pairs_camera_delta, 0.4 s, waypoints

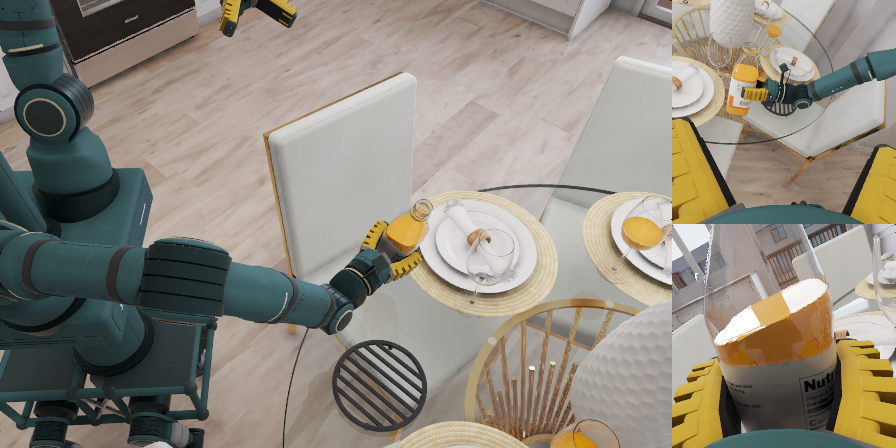R 118 37 1011, 67 -56 49, 71 67 -20, 59. L -125 -342 919, 50 86 -13, -74 34 -58, 87. Camera 1740, 2 -64 -77

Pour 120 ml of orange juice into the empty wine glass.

R: position x=+26 y=-45 z=-2 rotation rx=+11.3 ry=-9.4 rz=+8.0 grip=-9 | L: position x=+0 y=+0 z=+0 grip=+1
